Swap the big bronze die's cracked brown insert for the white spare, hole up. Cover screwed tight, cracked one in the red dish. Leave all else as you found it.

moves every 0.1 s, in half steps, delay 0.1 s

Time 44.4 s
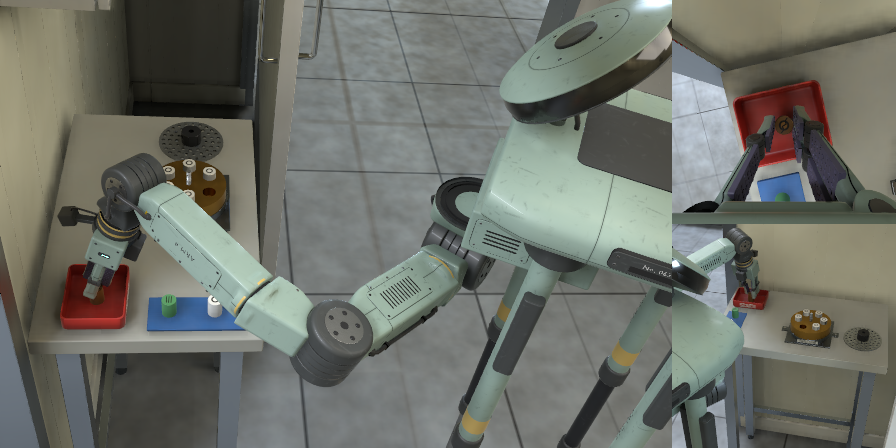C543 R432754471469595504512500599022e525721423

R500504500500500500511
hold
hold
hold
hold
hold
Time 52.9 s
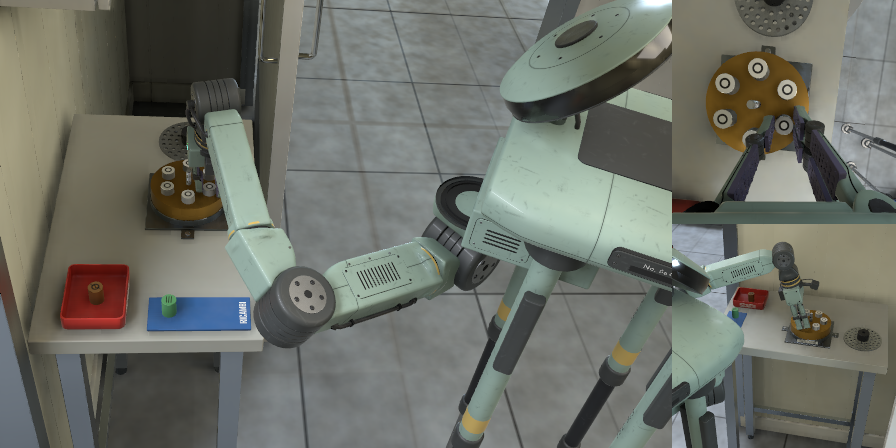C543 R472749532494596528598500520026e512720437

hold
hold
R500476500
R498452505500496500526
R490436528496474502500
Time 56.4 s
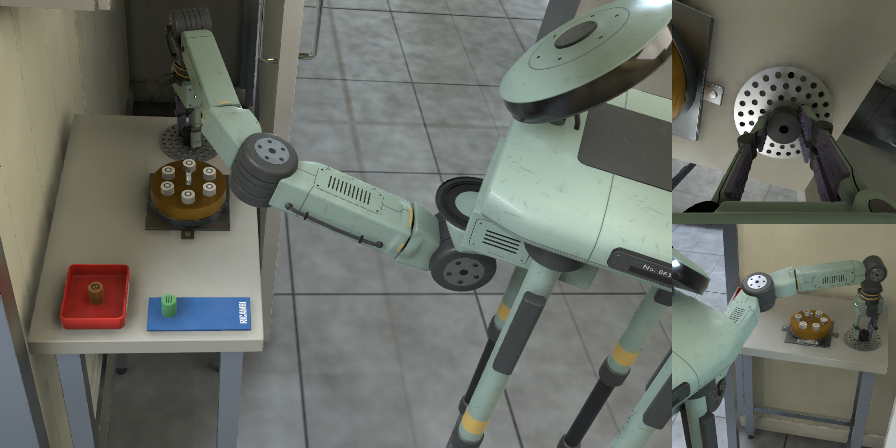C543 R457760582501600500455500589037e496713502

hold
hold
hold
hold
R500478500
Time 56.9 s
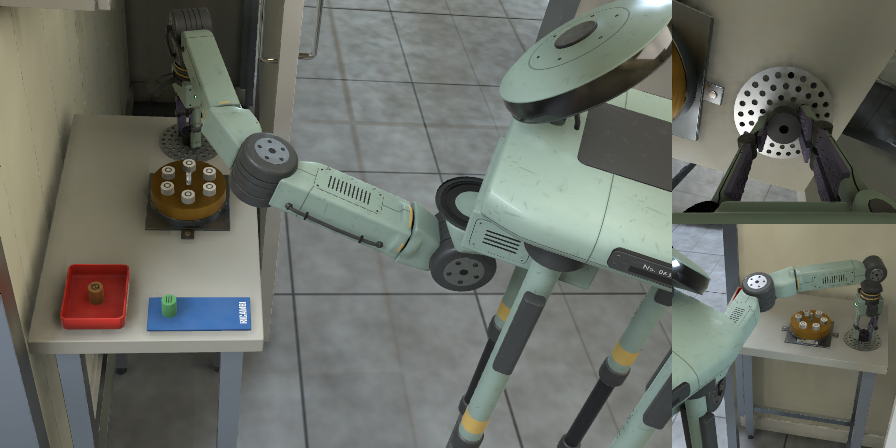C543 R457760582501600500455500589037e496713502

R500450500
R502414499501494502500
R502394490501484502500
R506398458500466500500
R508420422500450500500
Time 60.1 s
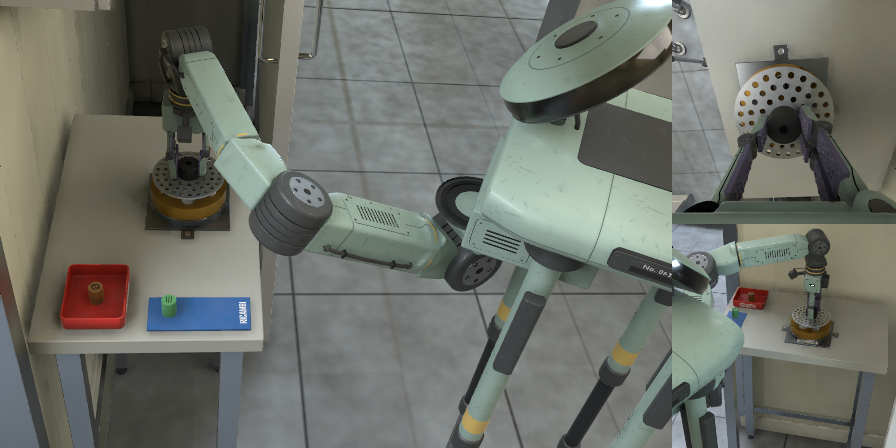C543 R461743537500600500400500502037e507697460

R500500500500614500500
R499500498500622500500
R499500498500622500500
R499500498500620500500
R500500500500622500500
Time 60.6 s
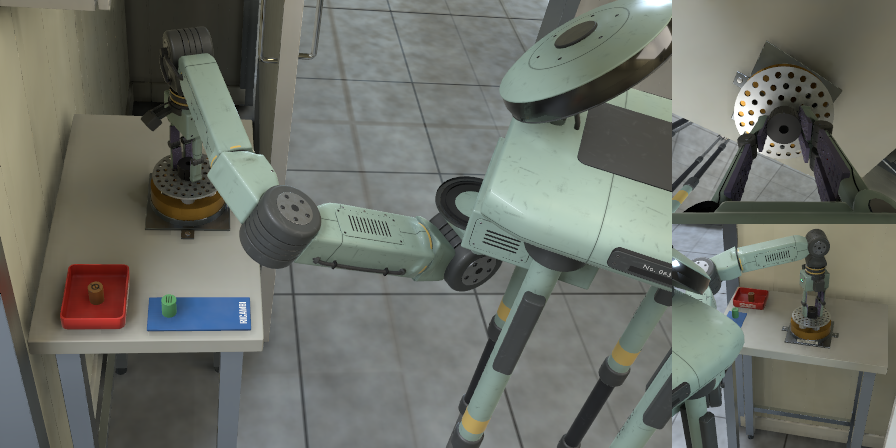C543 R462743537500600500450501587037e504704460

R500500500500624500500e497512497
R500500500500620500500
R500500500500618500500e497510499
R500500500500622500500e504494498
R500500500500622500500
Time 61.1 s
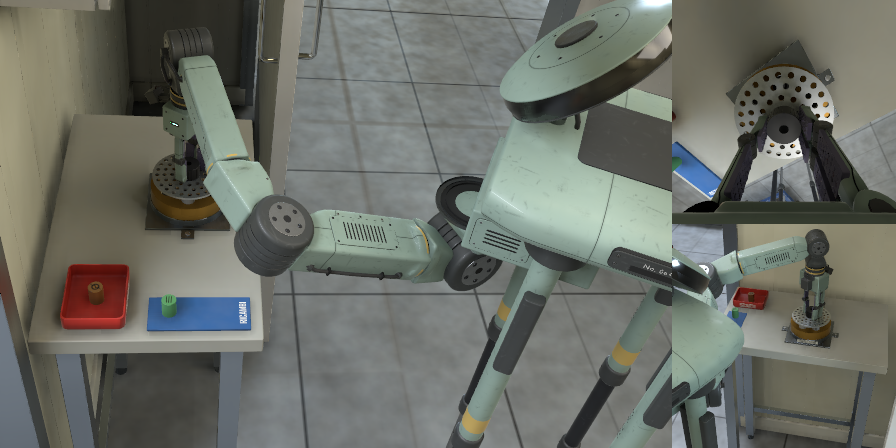C543 R462743536500600500556501583037e502708460

R500500500500620500500e501500497
R501500502500622500500e502496499
R501500502500620500500
R501500502500622500500e500500500
R503500501500624500500e502496499
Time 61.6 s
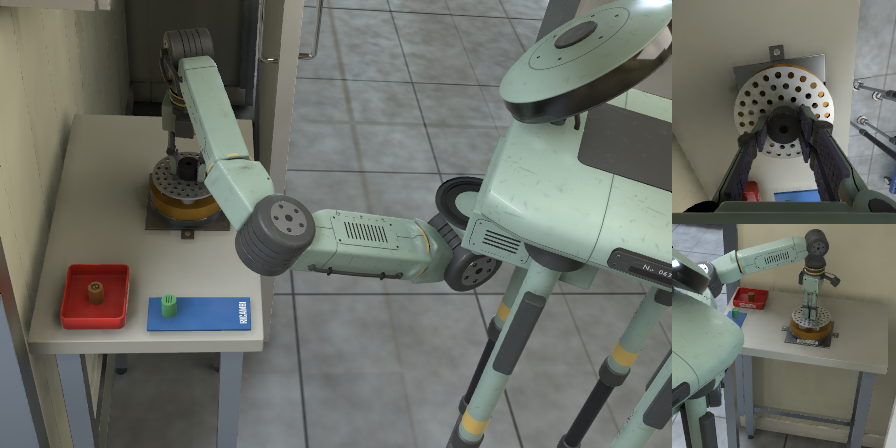C543 R461743536500600500599500486037e503708460

R503500501500624500500
R503500501500622500500e502496499
R503500501500622500500
R503500501500622500500e498504501
R503500501500622500500e502496499
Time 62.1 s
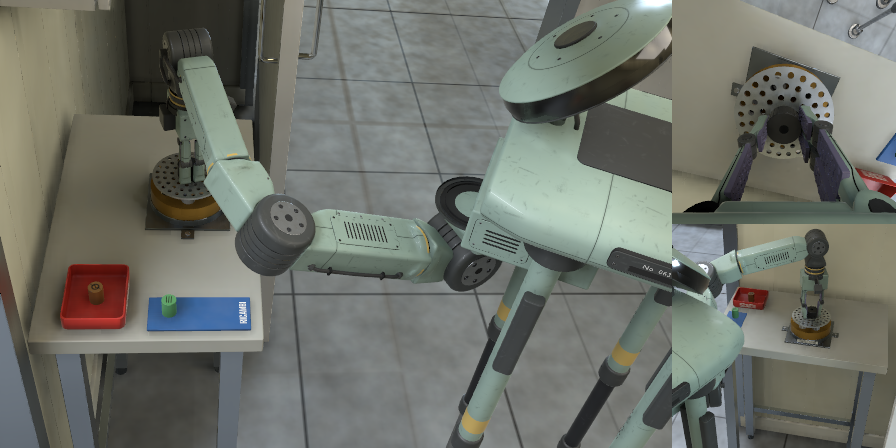C543 R461743536500600500530500405037e503708460

R504500500500618500500
R504500500500608500500
R504500500500592500500
R504500498500552500500
R504500498500518500500
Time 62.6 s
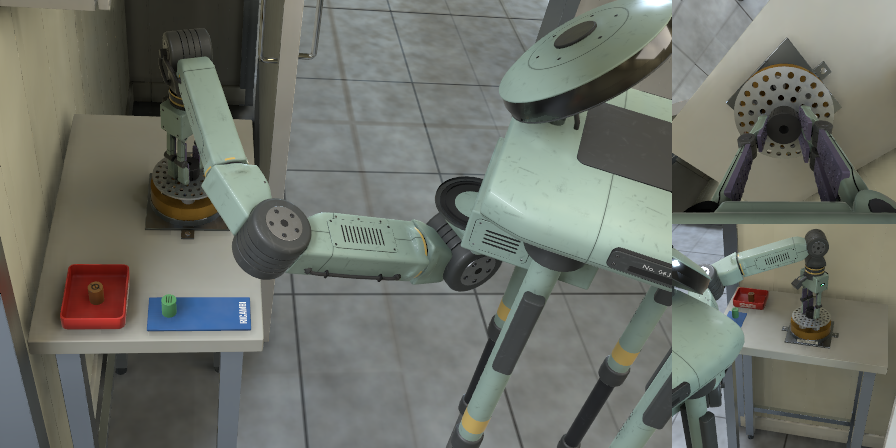C543 R461743537500600500435500424037e502710460

hold
hold
R500498500500500500500
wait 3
R500500500500500500510
hold
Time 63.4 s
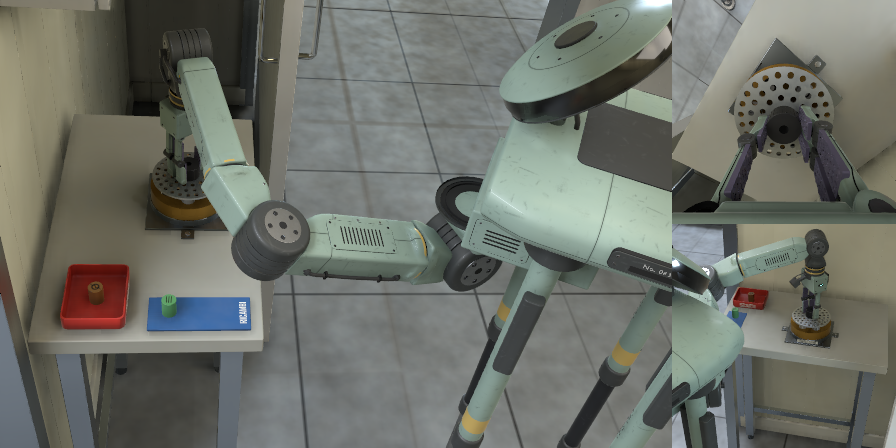C543 R461743537500600501428500430037e501711460

hold
hold
R500500500500496500500
R502500499500474500500
R504502498500444500500
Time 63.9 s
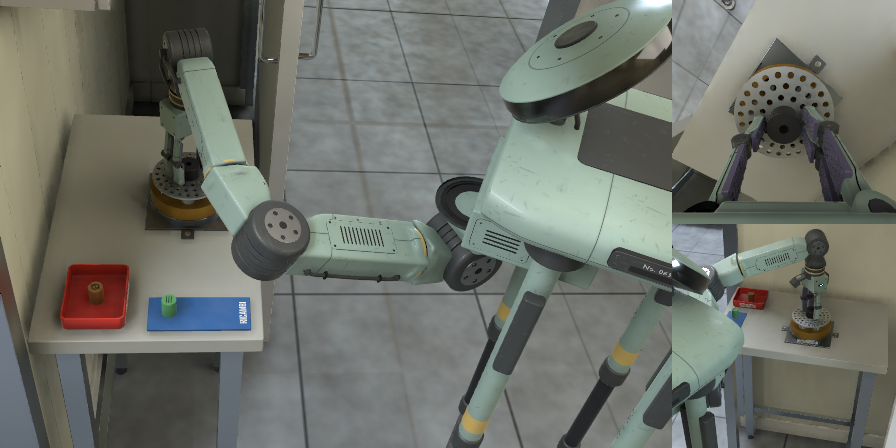C543 R461743537500600501429500430047e501711461

R502502499500412500500
R500500500499390498500
R500500500499380498500
R500500500500378500500
R500500500500380500500
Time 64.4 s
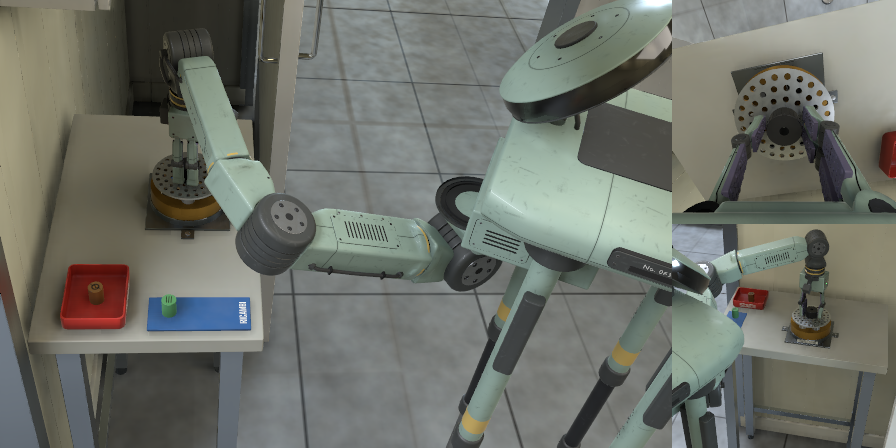C543 R462744536500600500503500400047e503706460

R500498500500380500500
R500500500500380500500
R500500500500380500500e510480498
R499500498500378500500e506488499
R499500498500378500500e504494498
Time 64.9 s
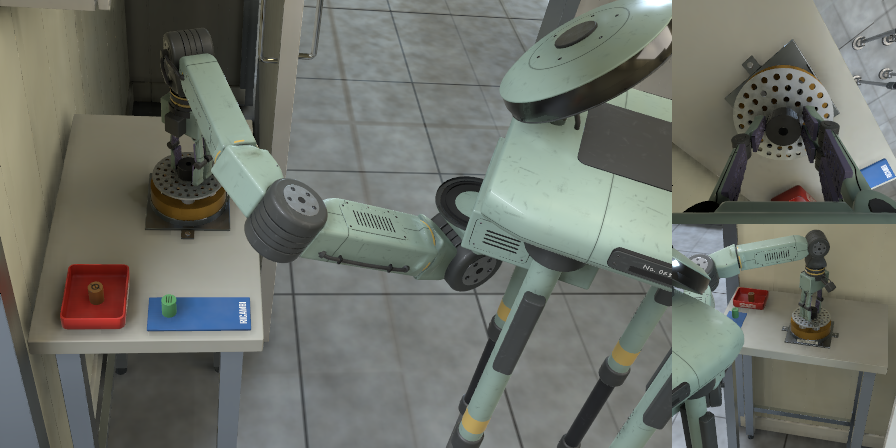C543 R462744537500600500591500458047e506699460

R500500500500380500500e501500497
R501498502500376500500e500502500
R500500500500380500500e498504501
R500500500500380500500
R500500500500380500500e501500497
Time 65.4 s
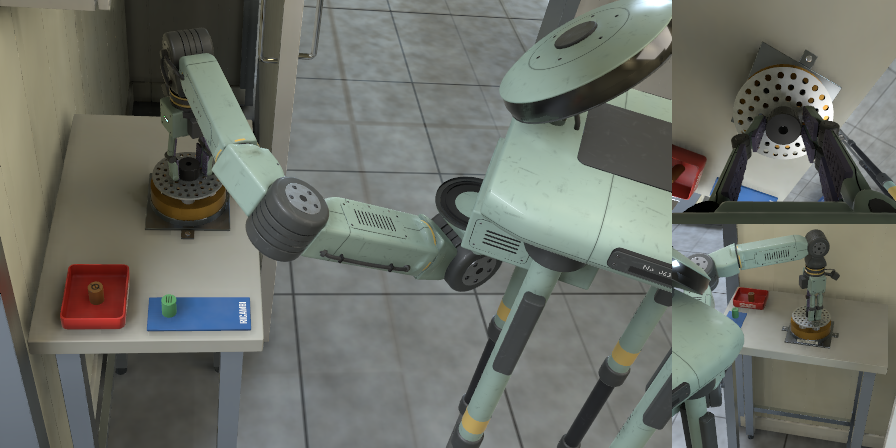C543 R462744536500600500577500564047e507699460

R500500500500378500500e500500500
R500502500500378500500e496510500
R500498500500378500500
R500500500500378500500e498502501
R500498500500378500500e500498500
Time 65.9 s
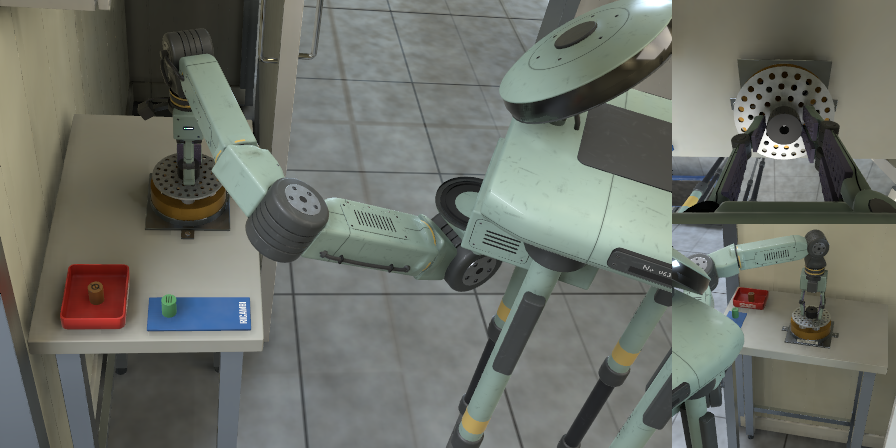C543 R462744537500600500477500597047e507698460

R500502500500378500500e496508500
R500500500500378500500e500500500
R500500500500394500500
R500500500500412500478
R500500500500446500500
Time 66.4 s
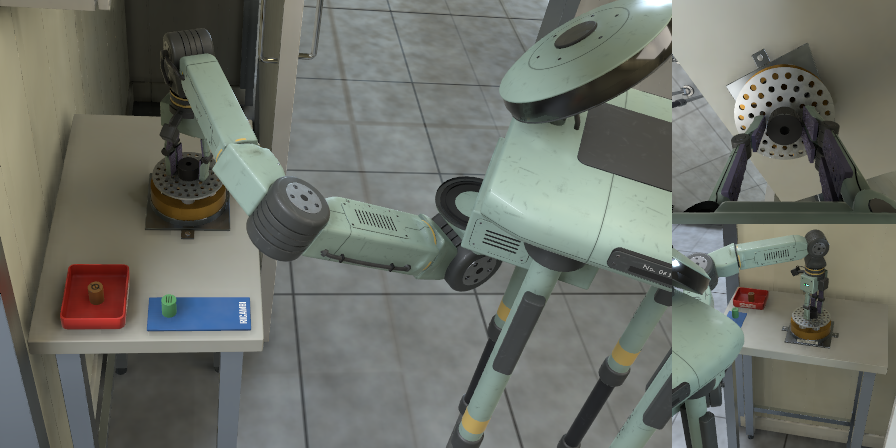C543 R462744536500600500403500525047e507697460

hold
R500500500
hold
R502500499500500500500
hold
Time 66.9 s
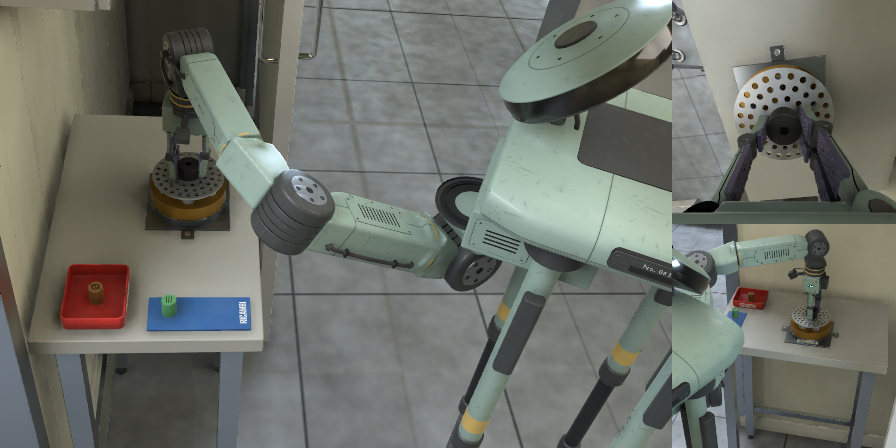C543 R461744536500600500400500501037e508695460

hold
hold
hold
R502500499500532500500
R502500499499566498500
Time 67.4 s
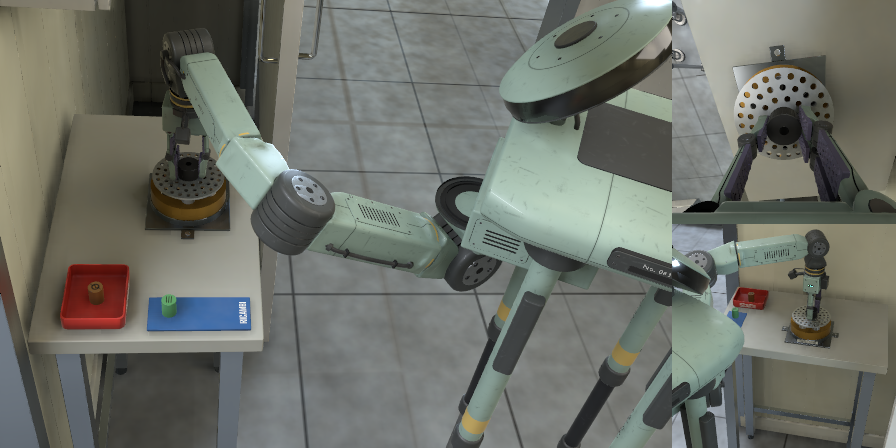C543 R461744536500600500400500501037e508695460

R502500499499594498500
R503500501499614498500
R502500499499620498500
R502500499500624500500e483538501
R502500499500624500500
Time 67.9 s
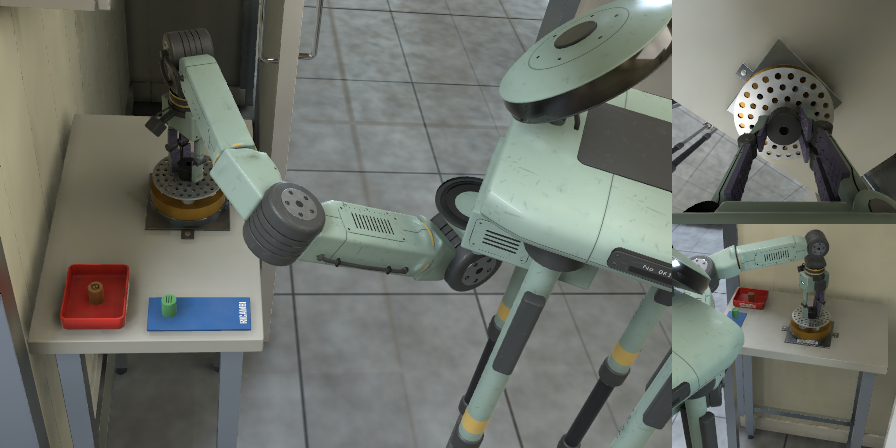C543 R461744536500600500435500576037e505702460

R502500499500622500500
R502500499500624500500e492518501
R502500499500624500500e498500501
R502500499500624500500
R502500499500622500500e500500500
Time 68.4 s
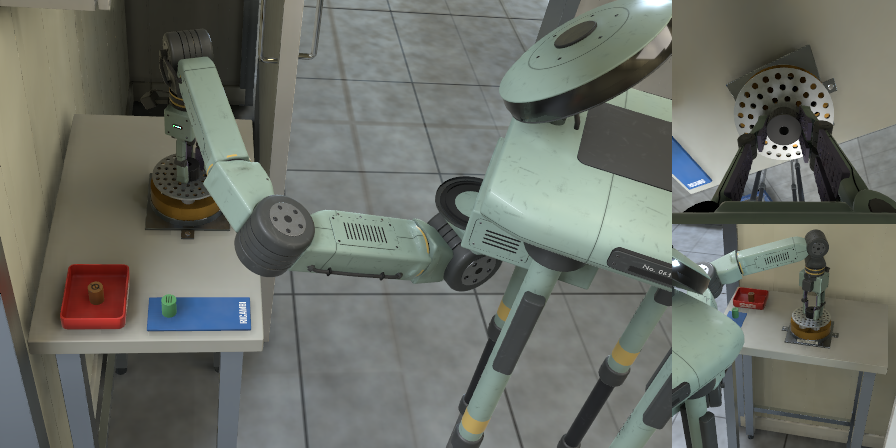C543 R461744537500600500541500591037e503707460

R502500499498622501500e503494501
R502500499498620501500
R502500499498620501500e502496499
R502500499498624501500
R502500499500622500500e499506498
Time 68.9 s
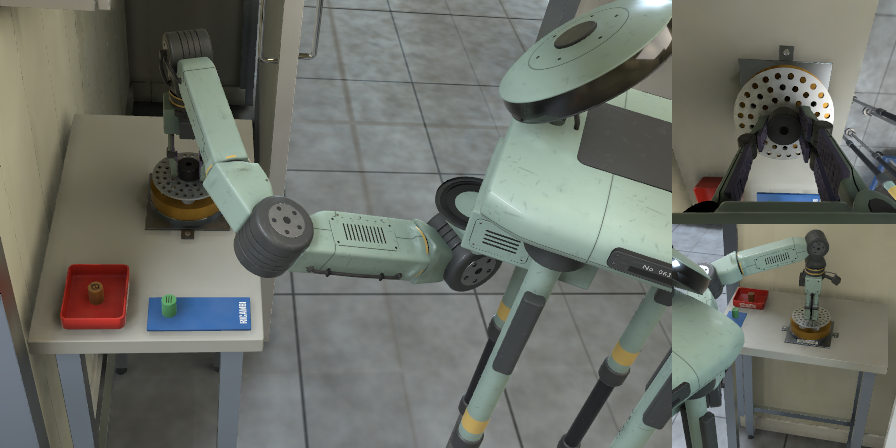C543 R461744537500600500600500504037e503708460

R502500499500622500500e504494498
R502500499501624502500
R502500499501622502500e501498497
R502500499501624502500e503494497
R502500499500622500500
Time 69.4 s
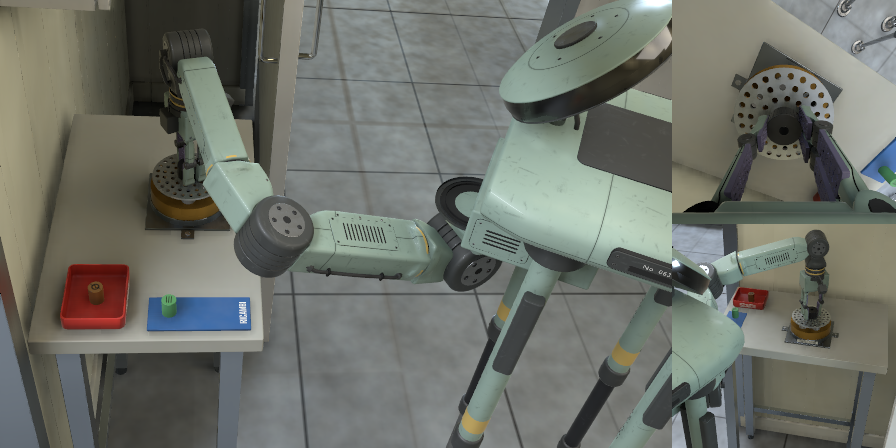C543 R461744537500600500547500412037e503708460

R502500499500624500500e501500497
R502500499500620500500e503496497
R502500499500606500500
R502500499500582500500
R502500499500548500500
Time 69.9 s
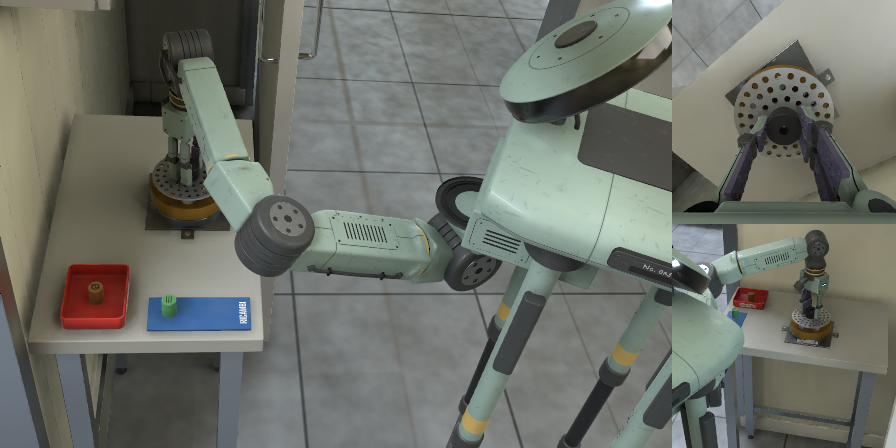C543 R461744536500600500445500417037e502708460

hold
hold
hold
R502500499500500500510
hold
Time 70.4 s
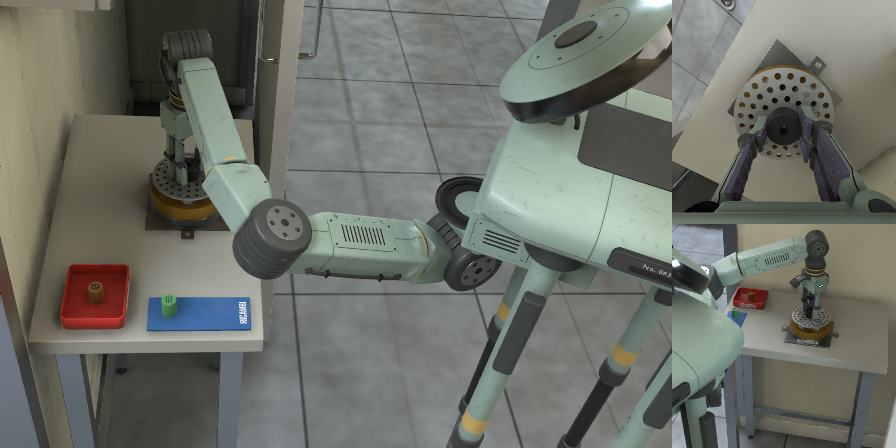C543 R461744536500600500429500430037e502710460

hold
hold
R500500500500484500500
R500500500500454500500
R500500500500422500500
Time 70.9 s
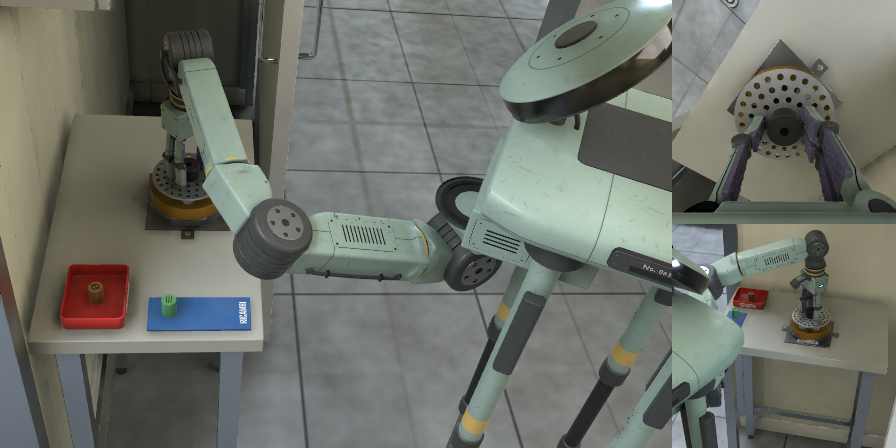C543 R462744536500600500435500424047e502709460

R500500500500396500500
R500498500500382500500
R500498500500378500500
R498500501500378500500e517464499
R500500500500378500500
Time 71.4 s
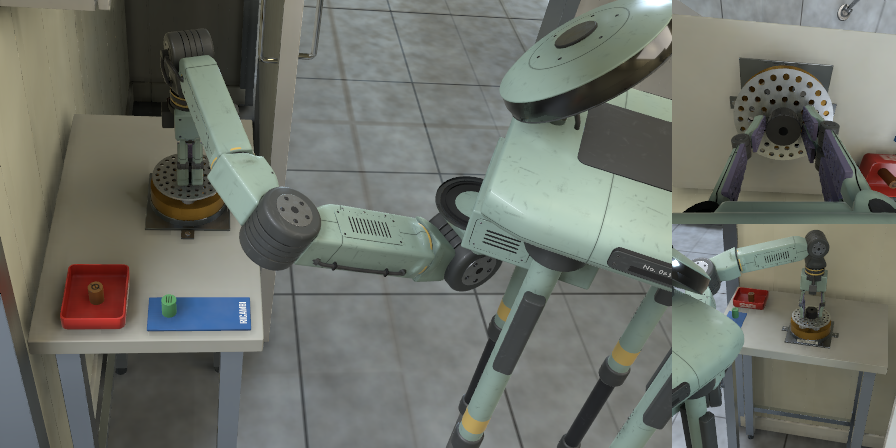C543 R462744536500600500528500404047e504704460

R500500500501378502500e510480498
R500500500501376502500e503496497
R500500500502380499500e499504498
R500500500502378499500e500502500
R500500500500378500500e501496502
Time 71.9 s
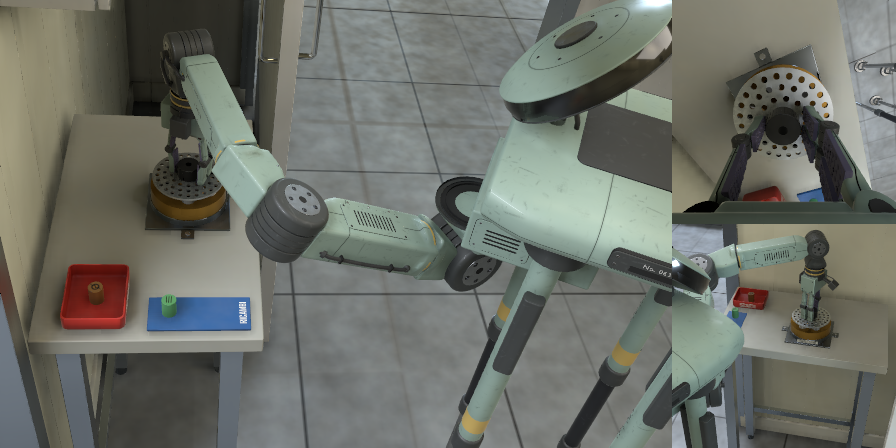C543 R462744536500600500599500484047e507699460

R500500500500380500500e498500501
R500500500500378500500
R500500500500376500500e500502500
R500498500500380500500
R500500500500378500500e496508500
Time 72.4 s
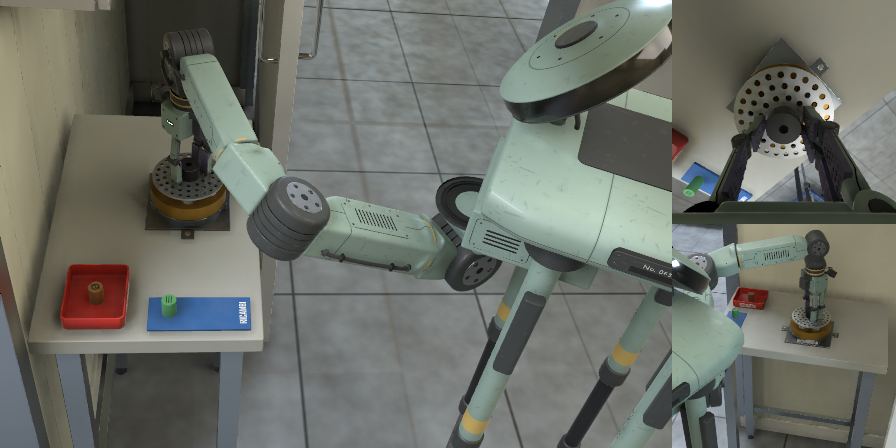C543 R462744537500600500558500582047e507698460

R500500500500378500500
R500502500500380500500e499504498
R500500500500380500500e500502500
R500500500500378500500e497508499
R500500500500376500500e500500500
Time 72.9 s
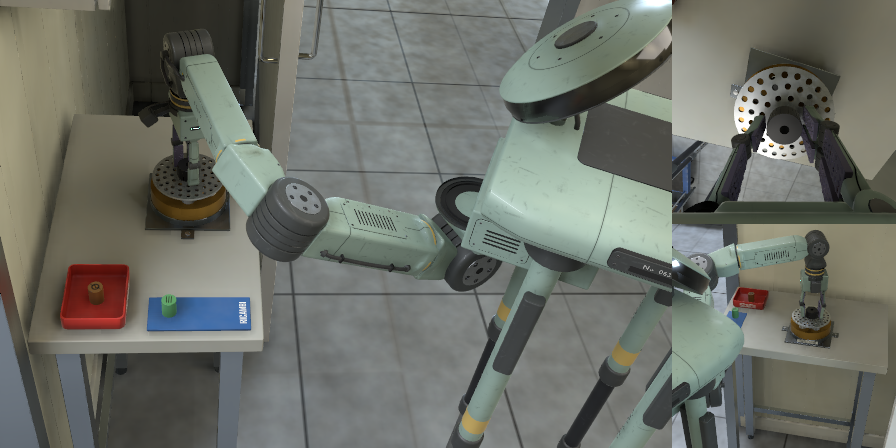C543 R462744536500600500452500587047e507699460

R500500500500378500500e497504499
R500500500500390500500e499502498
R500500500502408499500
R500500500500436500478
R500498500500470500500
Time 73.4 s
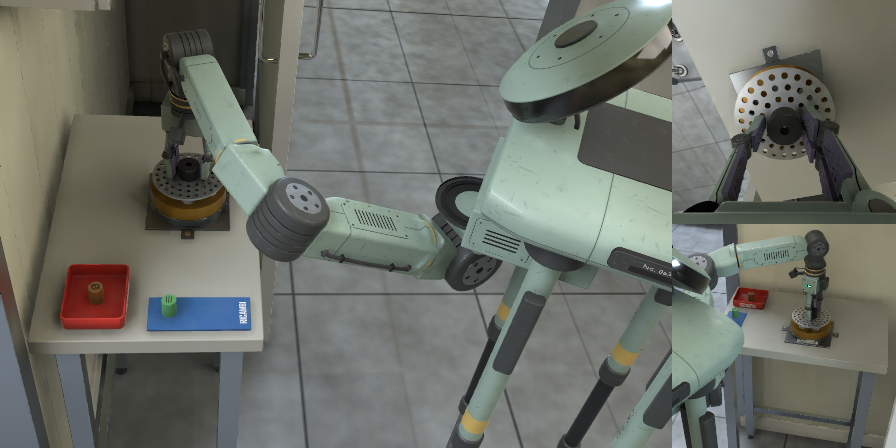C543 R462744536500600500400500508047e507698460

R500500500500492500500
hold
hold
hold
hold
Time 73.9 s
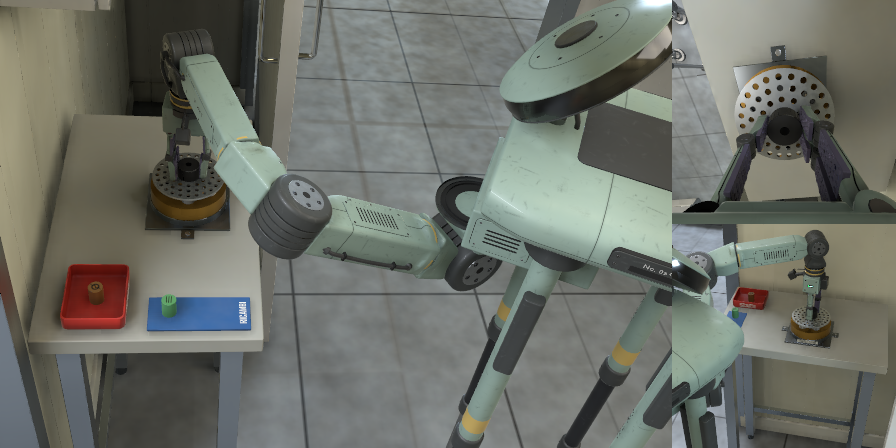C543 R461744536500600500400500501037e508697460

hold
hold
hold
hold
hold
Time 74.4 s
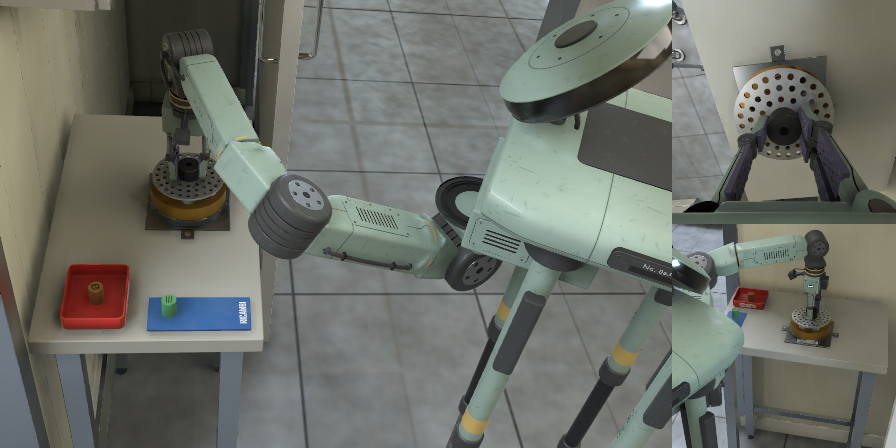C543 R461744536500600500400500501037e507697460

R503500501500532500500
R503500501500568500500
R503500501500596500500
R503500501500612500500e483536501
R503500501500622500500
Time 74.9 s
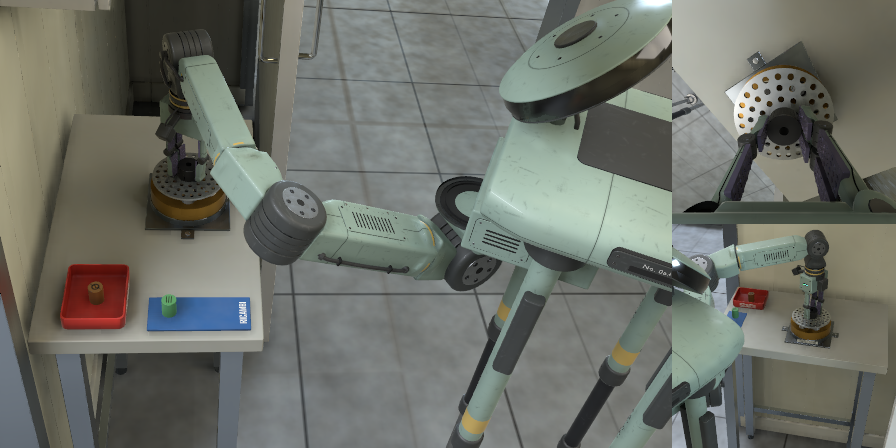C543 R461744536500600500414500551037e506700459

R503500501500622500500
R503500501500622500500
R503500501500622500500
R504500500500622500500e500502500
R504500500500624500500
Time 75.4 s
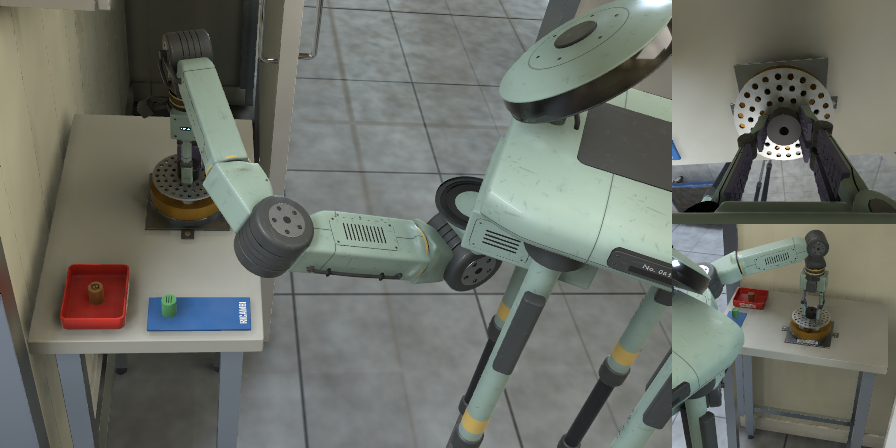C543 R461744536500600500509500600037e502708460

R504500498500622500500e500500500
R504500498500622500500e502494499
R504500498498620501500
R504500498498624501500e502496499
R502500499498622501500
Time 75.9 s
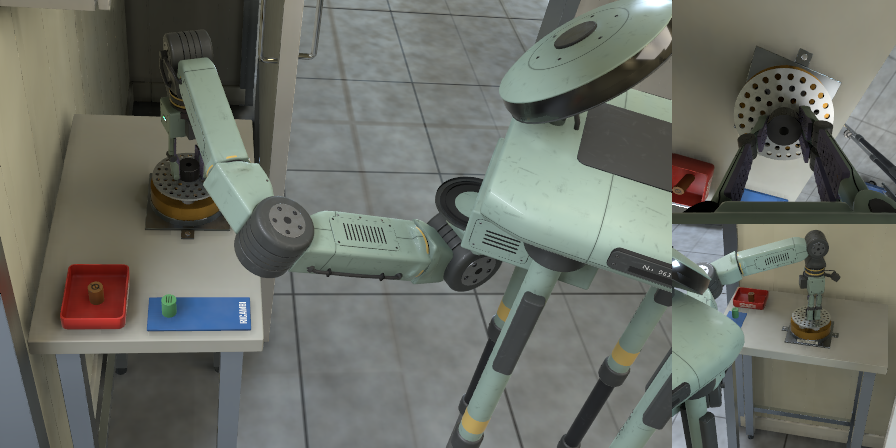C543 R461744537500600500593500536037e503708460

R502500499498622501500e496506502
R502500499498624501500e502494499
R502500499498622501500
R502500499498622501500e502496499
R502500499500622500500e505490498
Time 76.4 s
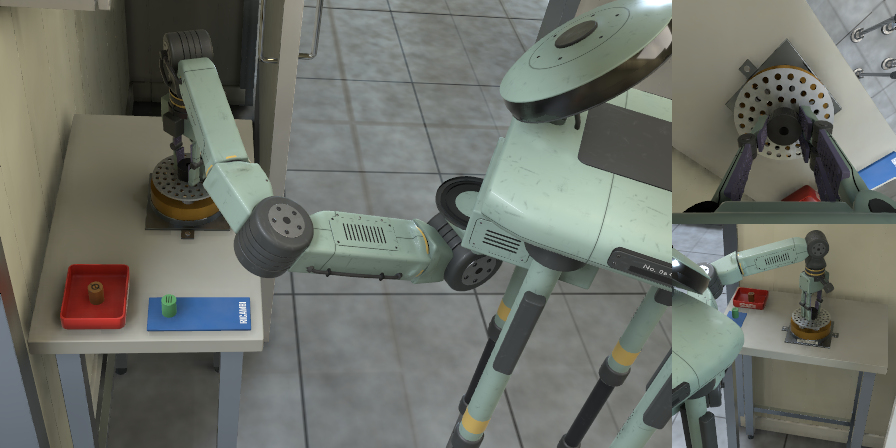C543 R462744537500600500573500432037e502709460

R502500499500622500500
R502500499500620500500e500500500
R500500500500622500500e503496497
R500500500500616500500
R500500500500604500500
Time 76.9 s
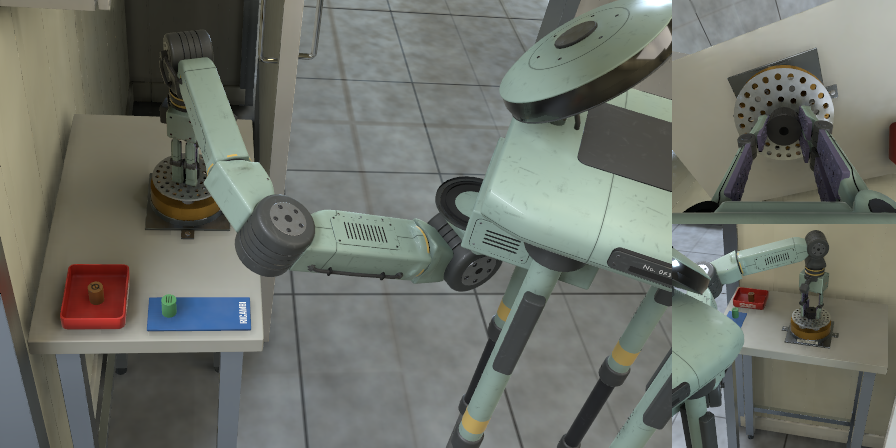C543 R462744536500600500470500404037e503708460

R500500500500584500500
R500500500500548500500
R500500500500516500500
hold
hold
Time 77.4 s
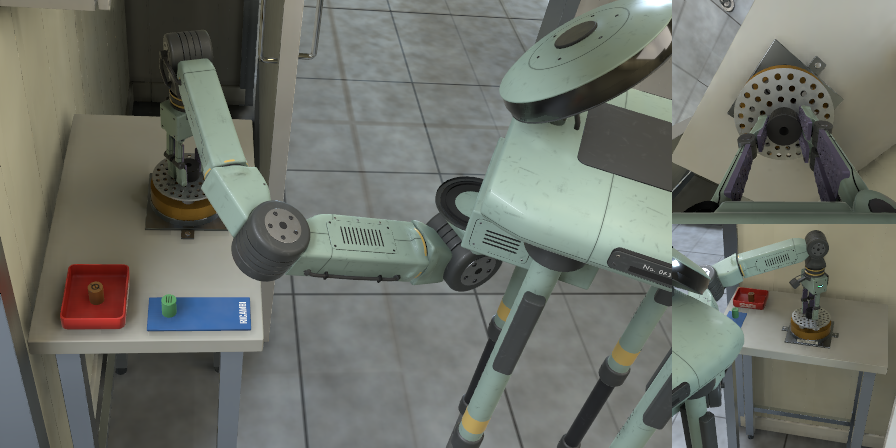C543 R462744536500600500428500431037e501711460

R500500500500500500510
hold
hold
hold
R500500500500494500500
